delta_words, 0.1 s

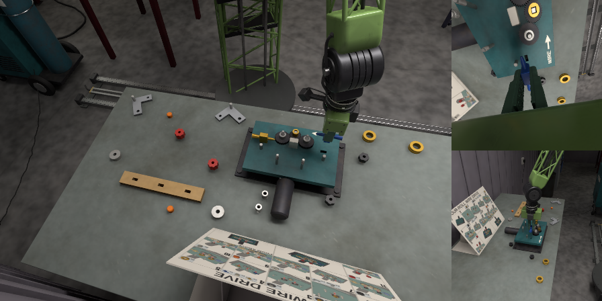R 203 673 454, 0 100 0, 27 0 96, 13. Base. Camera 1648, -8 84 54, 100 10 0

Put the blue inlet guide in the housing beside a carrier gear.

R down 27 close 6 B500500500
